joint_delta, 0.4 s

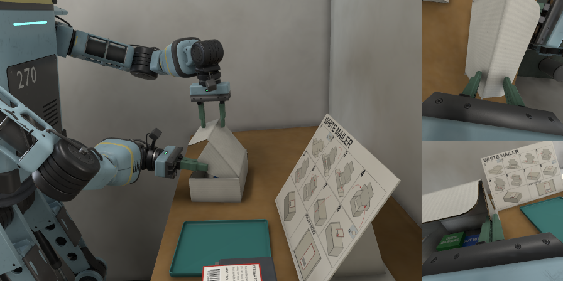R joints 51 7 -95 83 -37 -92 104, 483 -10 106, 97 -17 -17, -18 -98 -1, 2. L joints 72 21 -63 79 62 -101 -50, 516 130 183, -1 1 -100, -98 17 1, 48. Torso joints 512. Base. Camera 533 -913 497, -3 94 -33, 100 0 -9

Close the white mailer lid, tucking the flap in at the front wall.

R500499499501496502504501 L491489492466480535485492
